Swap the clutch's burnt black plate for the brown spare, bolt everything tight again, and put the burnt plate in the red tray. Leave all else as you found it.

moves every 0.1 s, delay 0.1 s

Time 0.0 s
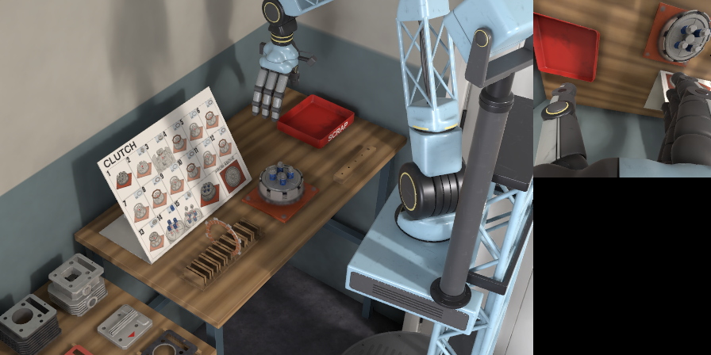C541 R514823718500600500453500412152t500408676i530590678m500590678r470590678e583693649

hold
R499500500
R497500500 B498500499
R496500500 B497500497
R495500501 B495500496
R492499502500499500500 B493500495
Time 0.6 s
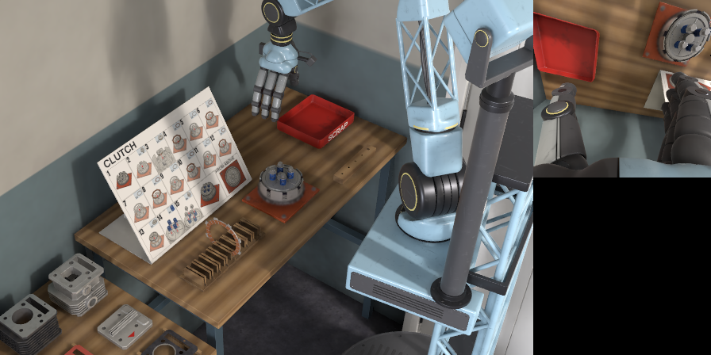C541 R514823718500600500453500412152t500408676i530590678m500590678r470590678e583693649

R489500502 B491500494
R488499501 B490500492
R486500501500499500500 B489500491
R483500501 B488500490
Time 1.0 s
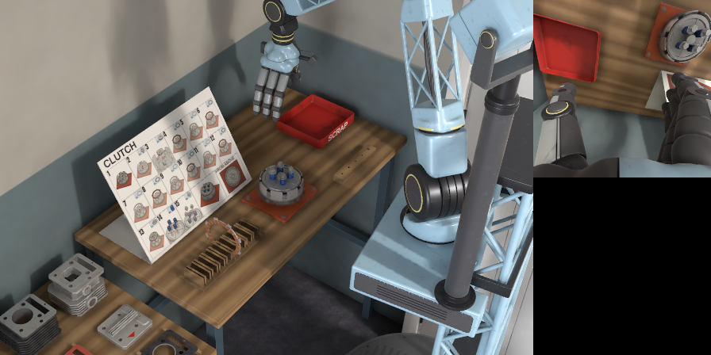C541 R515823719500600500452500412152t500408676i530590678m500590678r470590678e585694650

R481500501500498500500 B487500489
R479500501500498500500 B485500488
R477500501500498501500 B484500488
R476500499500498501500 B483500488
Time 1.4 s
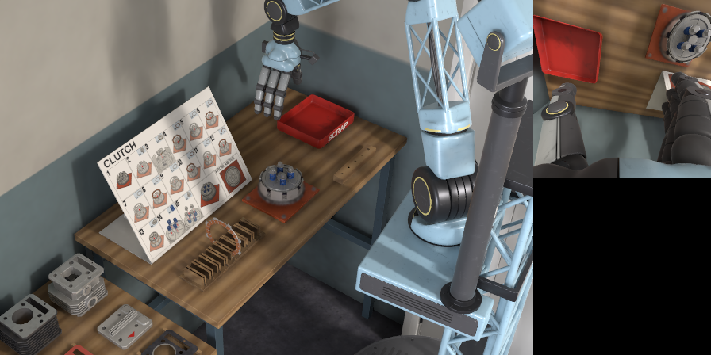C541 R516823720501600500451500413152t500408676i530590678m500590678r470590678e588696651

R475500499500498500500 B483500487
R474500499500497500500 B483500486
R474500501 B483500486
R474500500501497500500 B482500486
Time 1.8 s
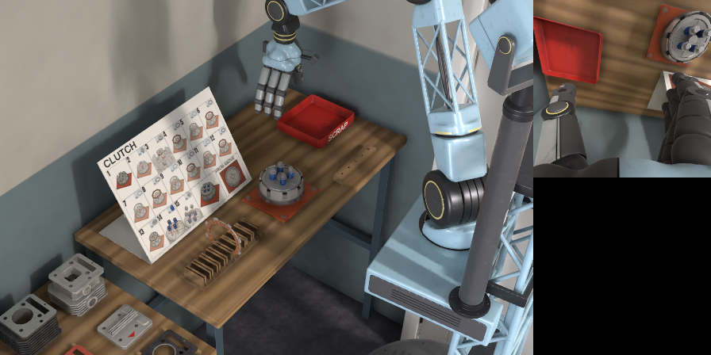C541 R516823721501600499451500413152t500408676i530590678m500590678r470590678e592699653

R473500499500497500500 B482500486
R473499498500497501500 B482500486
R473500499500498501500 B483500487
R473500498500497500500 B483500487
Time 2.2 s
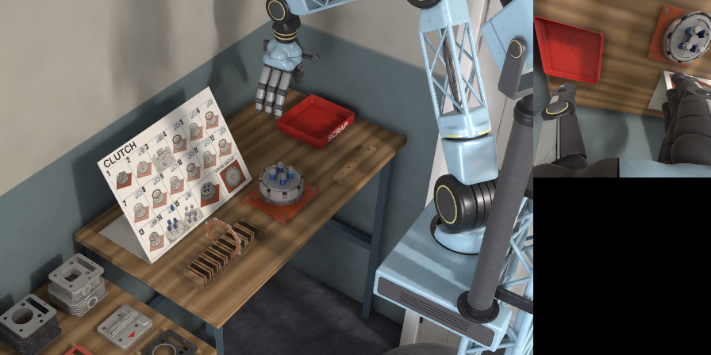C541 R517823721500600499451500413152t500408676i530590678m500590678r470590678e595702654

R474500497500497500500 B484500487
R476500498 B485500488
R478499498501498501500 B487500489
R478500497500497500500 B487500490
